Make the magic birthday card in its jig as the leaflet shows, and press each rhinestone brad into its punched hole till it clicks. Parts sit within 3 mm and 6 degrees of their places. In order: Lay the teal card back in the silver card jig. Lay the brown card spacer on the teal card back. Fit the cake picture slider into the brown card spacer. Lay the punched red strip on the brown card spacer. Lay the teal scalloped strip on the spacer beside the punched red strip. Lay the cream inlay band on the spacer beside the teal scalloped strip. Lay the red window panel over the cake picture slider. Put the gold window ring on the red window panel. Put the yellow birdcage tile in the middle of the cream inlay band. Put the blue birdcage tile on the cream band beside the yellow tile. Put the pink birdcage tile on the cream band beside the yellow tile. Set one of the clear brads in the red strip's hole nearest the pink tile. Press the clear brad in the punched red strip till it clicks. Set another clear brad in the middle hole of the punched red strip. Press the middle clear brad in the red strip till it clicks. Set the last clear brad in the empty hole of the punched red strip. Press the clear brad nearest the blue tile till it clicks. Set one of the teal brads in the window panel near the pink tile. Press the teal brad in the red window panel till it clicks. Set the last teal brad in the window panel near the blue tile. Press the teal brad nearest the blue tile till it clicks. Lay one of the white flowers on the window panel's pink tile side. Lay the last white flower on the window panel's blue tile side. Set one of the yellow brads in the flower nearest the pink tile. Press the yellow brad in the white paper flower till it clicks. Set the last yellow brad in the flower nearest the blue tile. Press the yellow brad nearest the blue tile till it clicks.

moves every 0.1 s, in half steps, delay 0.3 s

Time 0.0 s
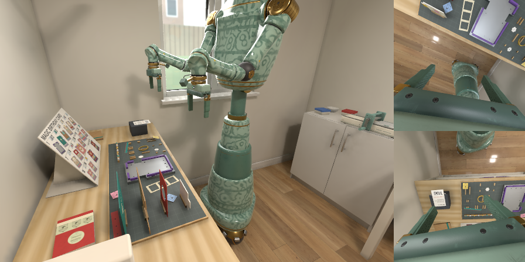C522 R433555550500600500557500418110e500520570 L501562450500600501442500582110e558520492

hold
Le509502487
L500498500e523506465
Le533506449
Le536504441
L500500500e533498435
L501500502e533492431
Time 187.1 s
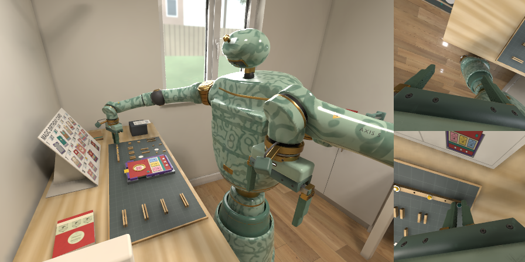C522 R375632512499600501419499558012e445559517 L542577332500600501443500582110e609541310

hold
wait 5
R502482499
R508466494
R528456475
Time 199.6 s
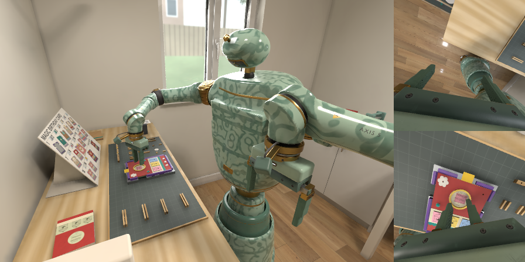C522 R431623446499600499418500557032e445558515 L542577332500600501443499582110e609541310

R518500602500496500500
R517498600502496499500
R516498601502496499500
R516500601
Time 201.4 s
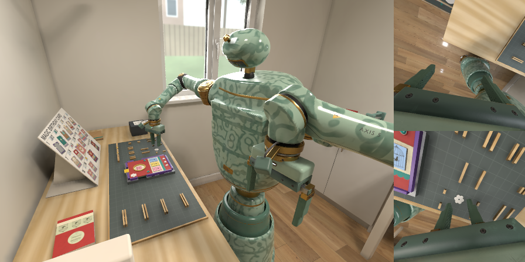C522 R439628500499600500414500550035e478541553 L542577332500600501443500582110e609541310

R500512500500500500500
R501506502
hold
R501502502500500500503
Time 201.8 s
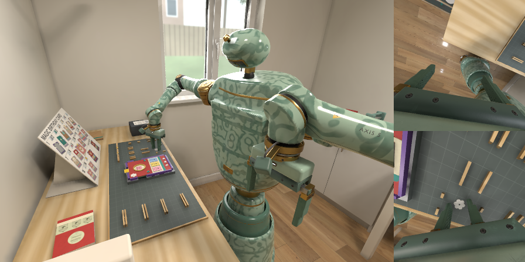C522 R439635499499600500413500550035e475543551 L542577332500600501443500582110e609541310

R501502502500500500497
hold
R500502500500500500497
hold
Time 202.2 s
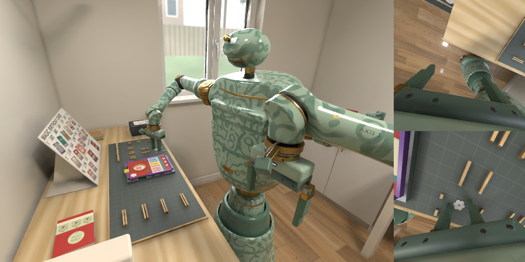C522 R439635500500600500413500550038e475543551 L542577332500600501443500582110e609541310

R500500500500500500497
hold
R500500500500500500497
hold
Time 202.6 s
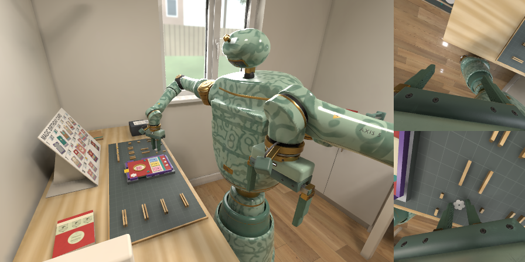C522 R439635500500600500413500550025e475543551 L542577332500600501443500582110e609541310

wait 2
R501484497
R498464492
R490446474
R477440453500502500500
R467458427500504500500
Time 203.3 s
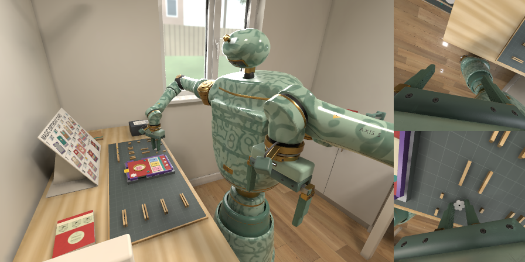C522 R439634499500600500413500550025e475543551 L542577332500600501443500582110e609541310

R459482411500506500500
R456496404500506500500
R456500404500506500500
R457500403500506500500
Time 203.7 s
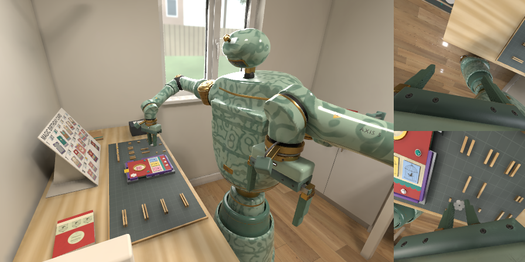C522 R435623490500600500414500551025e471544549 L542577332500600501443500582110e609541310

R457500403500506500500
R461506410498506501500e446524421
R465512424499506503500e458516431
R478508455
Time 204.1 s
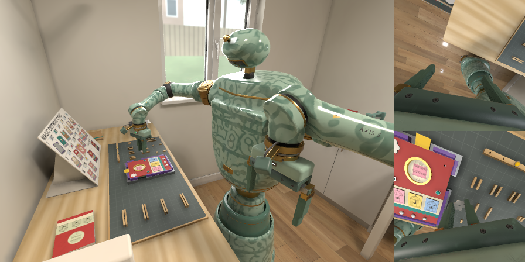C522 R426623470500600500417500555025e456553534 L542577332500600501443500582110e609541310

hold
hold
hold
R498506496
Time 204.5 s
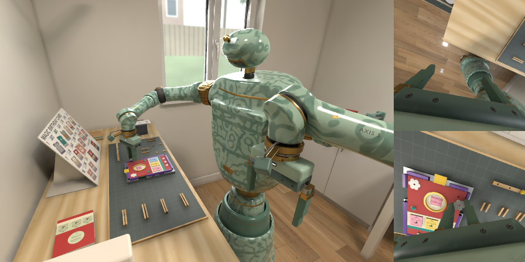C522 R419625454500600500419500558025e447557520 L542577331500600501443500582110e609541310

R494512492
R492516493
R493514495
R496512497
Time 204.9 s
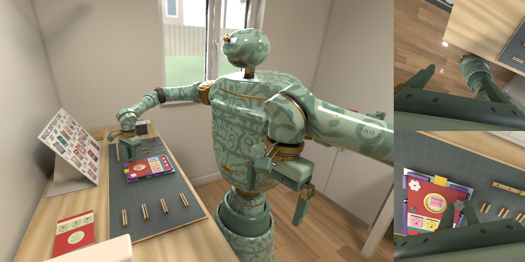C522 R419625454499600500419499558025e447557520 L542577332500600501443500582110e609541310

R499506498
R500502500
R500500500500500500507
hold
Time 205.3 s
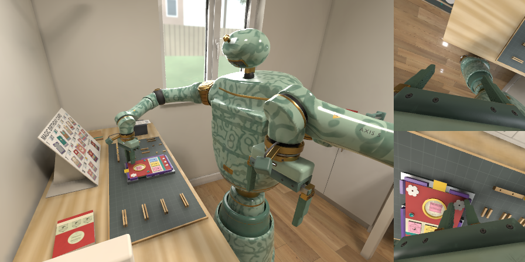C522 R417628453499600500419500558025e446558518 L542577332500600501443500582110e609541310

hold
hold
hold
hold
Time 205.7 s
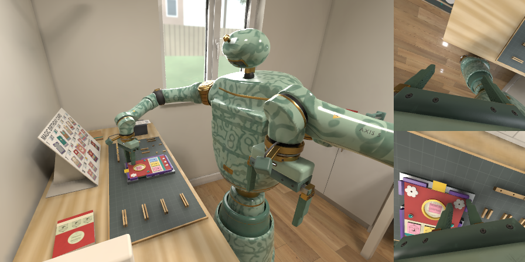C522 R417629452500600500419500558032e446559518 L542577332500600501443500582110e609541310

R495478509
R485460519
R464464540
R445484560500500500497
R436496571
R435500572
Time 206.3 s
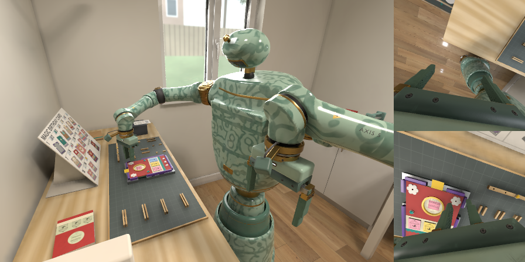C522 R415624455499600500419500558032e446557519 L542577332500600501443500582110e609541310

R435498572501500502497
R436500571
R442508564
R450514553
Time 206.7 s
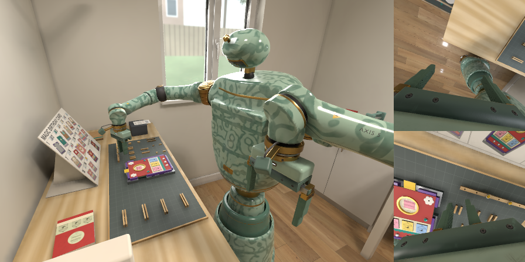C522 R402623469500600500419500558025e448555523 L542577332500600501443500582110e609541310

R471512532
R490504511
R500498500500500500497
R500498500
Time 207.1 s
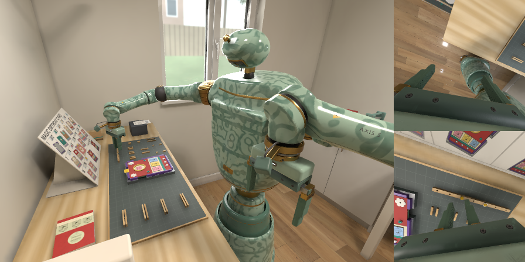C522 R390625482500600500419500558026e448555523 L542577332500600501443500582110e609541310

hold
hold
hold
R501510497
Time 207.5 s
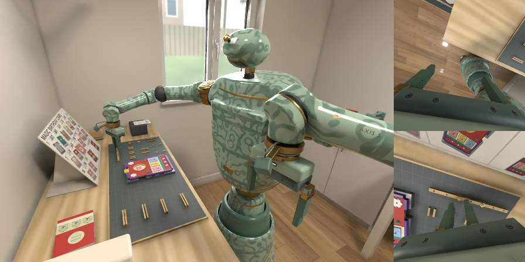C522 R389625482500600500419500558023e448555523 L542577332500600501443500582110e609541310

R498520496
R498528496
R498528496
R499520498
R500510500
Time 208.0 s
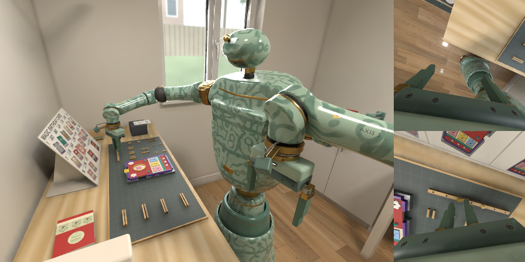C522 R389627482500600500419500558023e448556522 L542577332500600501443500582110e609541310

R500504500
hold
hold
R501500502501500502496
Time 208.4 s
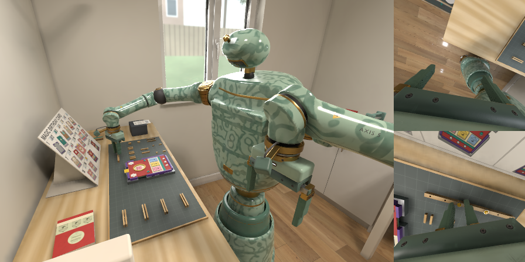C522 R389632481500600500419500558023e447558521 L542577332500600501443500582110e609541310

hold
R503498501500500500496
R502498499
R500498500500500500496
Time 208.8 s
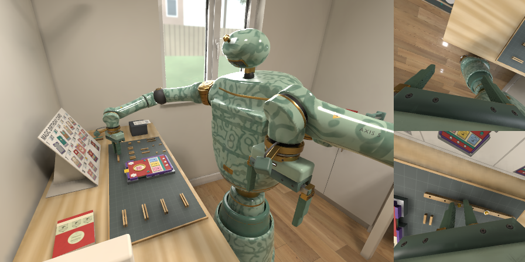C522 R389632481499600500419499558019e447558521 L542577332500600501443500582110e609541310

hold
R500500500500500500497
hold
hold
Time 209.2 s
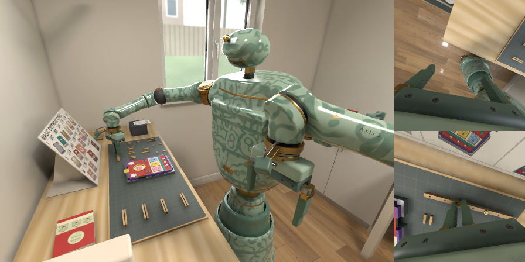C522 R389632481499600500419499558011e447558521 L542577332500600501443500582110e609541310

hold
R504482498
R507466492
R524456471
R541458447
R558474427
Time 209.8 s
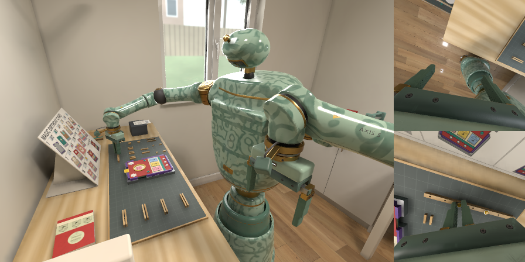C522 R389631481500600500419499558011e447558521 L542577332500600501443500582110e609541310

R565490418
R569500413
R570502411
R569500413
